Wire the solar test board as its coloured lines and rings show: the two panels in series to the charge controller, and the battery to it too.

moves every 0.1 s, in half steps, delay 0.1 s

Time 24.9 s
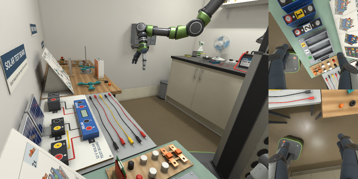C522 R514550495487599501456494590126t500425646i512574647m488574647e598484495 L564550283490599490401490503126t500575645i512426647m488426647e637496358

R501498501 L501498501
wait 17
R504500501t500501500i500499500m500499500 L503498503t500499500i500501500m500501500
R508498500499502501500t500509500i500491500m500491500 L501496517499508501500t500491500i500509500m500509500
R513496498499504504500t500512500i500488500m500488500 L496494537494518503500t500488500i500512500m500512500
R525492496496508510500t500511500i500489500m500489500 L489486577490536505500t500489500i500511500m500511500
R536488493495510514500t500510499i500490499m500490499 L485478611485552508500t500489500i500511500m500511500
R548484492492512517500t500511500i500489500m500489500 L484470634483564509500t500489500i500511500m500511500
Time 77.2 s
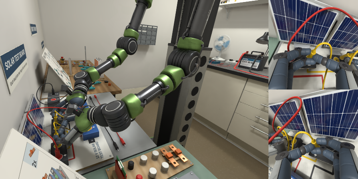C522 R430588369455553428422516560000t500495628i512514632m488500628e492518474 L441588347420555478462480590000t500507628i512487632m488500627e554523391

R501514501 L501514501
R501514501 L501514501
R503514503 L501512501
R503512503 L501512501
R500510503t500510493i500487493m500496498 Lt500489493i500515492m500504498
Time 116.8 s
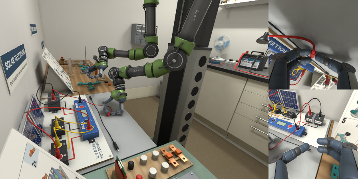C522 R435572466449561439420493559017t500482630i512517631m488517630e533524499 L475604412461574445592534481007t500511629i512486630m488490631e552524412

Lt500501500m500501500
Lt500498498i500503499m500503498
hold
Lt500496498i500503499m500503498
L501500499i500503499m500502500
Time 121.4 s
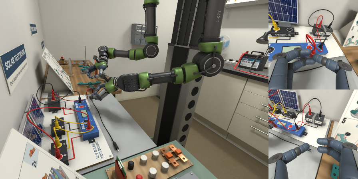C522 R435571466449561439420493559017t500482630i512517631m488517630e533524499 L450580417417555494480481596000t500507628i512487631m488500628e580525403

L434512486498500490500
L450520490498500490500
L467524494498500490500
L486524498
L496518499
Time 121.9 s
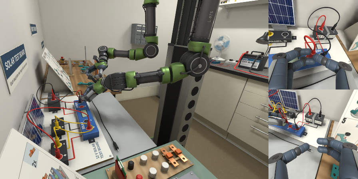C522 R435572466449561439420493559017t500482630i512517631m488517630e533524499 L438584415421561493479484597000t500507628i512487631m488500628e568525403

L501512499
hold
hold
hold
L500500500
hold
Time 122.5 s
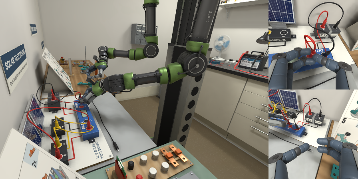C522 R435572466449561439420493559017t500482630i512517631m488517630e533524499 L438586415421561493479484597000t500507628i512487631m488500628e567525403

L500504500
L500510500
L500514500t500493497i500514491
L503514500
L503514500
L503514500
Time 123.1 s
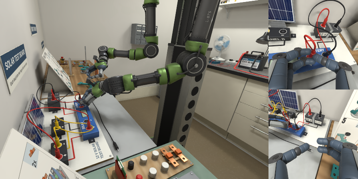C522 R435572466449561439420493559017t500482630i512517631m488517630e533524499 L438588415421561493479484597000t500507629i512487631m488500628e566525403

L504516501t500490494i500516489m500505496
L504518501t500488492i500518488m500506495
Lt500486490i500520487m500508494
Lt500484489i500521486m500509494
Lt500482487i500523484m500510492
